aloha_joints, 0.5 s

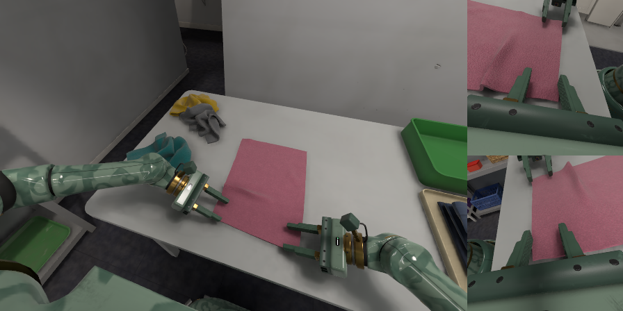R joints 22 49 -44 119 105 -51 133, 362 -70 24, 4 89 -45, 100 -5 -1, 44. L joints 42 61 -65 112 133 -47 108, 378 125 25, -4 -89 -46, -100 5 -1, 44. Torso joints 235. Base. Head 18 50. Camera 184 24 515, 61 20 -77, 31 -95 0
[0.738, 1.069, -1.133, 1.959, 2.328, -0.827, 1.885, 0.40, 0.390, 0.859, -0.775, 2.082, 1.840, -0.882, 2.318, 0.40, 0.235, 0.000, 0.000, 0.000, 0.314, 0.873]

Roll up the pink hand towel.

[0.732, 1.061, -1.133, 1.947, 2.329, -0.828, 1.875, 0.40, 0.385, 0.853, -0.777, 2.072, 1.841, -0.880, 2.305, 0.40, 0.235, 0.000, 0.000, 0.000, 0.312, 0.873]
